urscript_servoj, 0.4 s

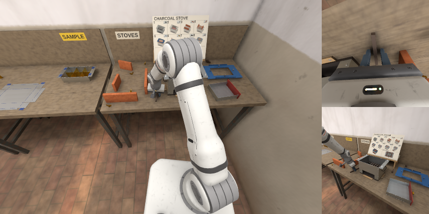R joints -26 43 97 -17 26 42, 631 249 14, 28 0 -96, 3 100 0, 28. Torso joints 469. Base. Camera -1 158 674, 62 6 -78, 10 -100 0
servoj([-0.4574, 0.7448, 1.6972, -0.2927, 0.4591, 0.7310])
rq_move(189)
set_torso([0.469])
set_base([0.000, 0.000, 0.0000])

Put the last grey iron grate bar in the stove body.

servoj([-0.4586, 0.7173, 1.6979, -0.2739, 0.4884, 0.7116])
set_base([0.000, 0.000, 0.0003])
